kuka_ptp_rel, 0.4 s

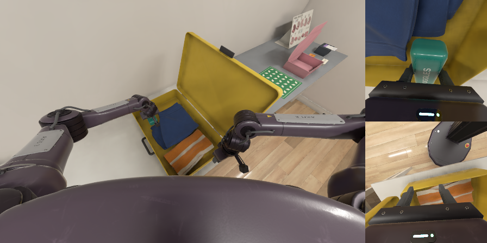R joints 79 56 -109 131 -72 -23 136, 291 -190 173, 0 0 -100, -44 90 0, 66. L joints 61 30 -92 67 -46 -42 144, 614 229 76, 43 25 -86, -50 87 0, 58. Torso joints 864. Base. Head 0 58. Camera 126 -1 780, 53 0 -85, 0 -100 0

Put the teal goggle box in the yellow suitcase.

L: PTP_REL {A1 -2.90, A2 -3.53, A3 -1.50, A4 -7.65, A5 6.28, A6 2.62, A7 -4.10}
L: GRIP(51.7)
